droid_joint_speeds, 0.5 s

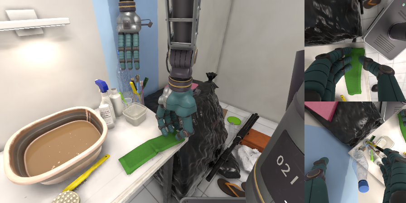R joints 35 33 -7 88 -16 46 -121, 567 -687 282, 0 0 -100, 0 100 0, 202, tips 0 -119 232, 37 116 235, 0 116 235, -37 116 235. L joints -45 78 8 104 -63 24 55, 350 -328 44, 2 -2 -100, -57 82 -3, 23, tips 0 27 232, 37 -25 235, 0 -24 234, -37 -25 235. Torso joints 192. Camera 425 146 519, 4 -84 -54, -100 -2 -4

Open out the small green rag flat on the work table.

[0.00, 0.00, 0.00, 0.00, 0.00, 0.00, 0.00, 0.00, 0.000, 0.000, 0.000, 0.000, 0.000, 0.000, 0.000, 0.000, 0.000, 0.000, 0.000, 0.000, -0.03, 0.04, -0.05, -0.02, -0.03, -0.06, 0.03, 0.88, 0.000, 0.000, 0.000, 0.000, 0.000, 0.000, 0.000, 0.000, 0.000, 0.000, 0.000, 0.000, 0.000]
